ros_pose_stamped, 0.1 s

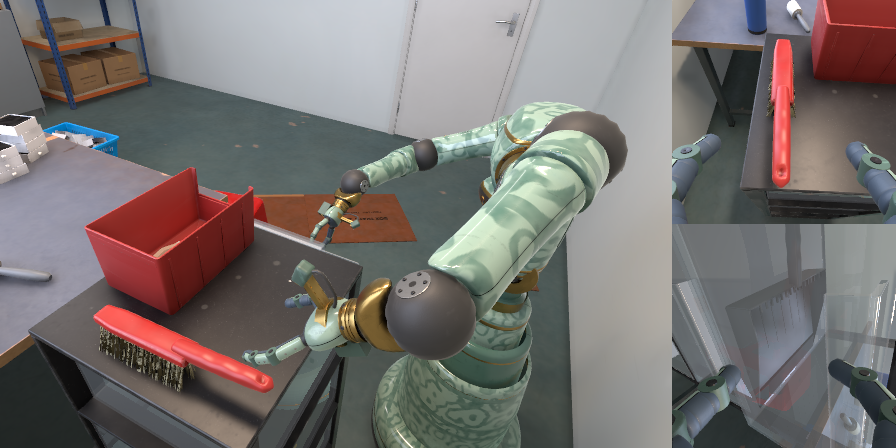R 423 207 161, 14 81 -57, 10 57 82, 46, tips 0 -28 97, 0 28 97. L 274 614 398, 82 0 -57, 0 -100 0, 65, tips 0 38 96, 0 -38 97. Camera 126 835 720, 31 -75 -58, -90 -42 8
right_pose: {position: {x: 0.4232, y: 0.2073, z: 0.1610}, orientation: {x: 0.074, y: 0.884, z: 0.460, w: 0.039}}
right_gripper: {position: 0.0456}
right_thumb: {thumb_x: 0.0000, thumb_y: -0.0281, thumb_z: 0.0965}
right_index: {index_x: 0.0000, index_y: 0.0283, index_z: 0.0973}
left_pose: {position: {x: 0.2736, y: 0.6143, z: 0.3975}, orientation: {x: -0.886, y: 0.000, z: -0.464, w: 0.002}}
left_gripper: {position: 0.0652}
left_thumb: {thumb_x: 0.0000, thumb_y: 0.0382, thumb_z: 0.0964}
left_index: {index_x: 0.0000, index_y: -0.0380, index_z: 0.0968}

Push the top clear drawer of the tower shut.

right_pose: {position: {x: 0.4229, y: 0.2215, z: 0.1620}, orientation: {x: 0.074, y: 0.884, z: 0.460, w: 0.039}}
right_gripper: {position: 0.0539}
right_thumb: {thumb_x: 0.0000, thumb_y: -0.0284, thumb_z: 0.0962}
right_index: {index_x: 0.0000, index_y: 0.0367, index_z: 0.0962}
left_pose: {position: {x: 0.2737, y: 0.6142, z: 0.3974}, orientation: {x: -0.885, y: 0.000, z: -0.465, w: 0.002}}
left_gripper: {position: 0.0651}
left_thumb: {thumb_x: 0.0000, thumb_y: 0.0381, thumb_z: 0.0965}
left_index: {index_x: 0.0000, index_y: -0.0380, index_z: 0.0965}
